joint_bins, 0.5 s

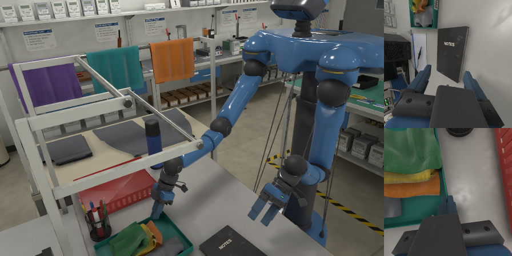R joints -19 49 41 -7 -64 15, 769 -9 23, 46 4 -89, 9 -100 0, 3. L joints 17 -5 135 11 -86 -102, 500 299 113, 71 1 -71, -71 -1 -71, 80. Torso joints 557. Base. Camera 1033 823 834, -43 -78 -45, -86 50 -5

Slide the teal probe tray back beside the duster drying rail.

124 138 109 121 136 145 0 128 128 128 128 128 128 217 128 128 128 128
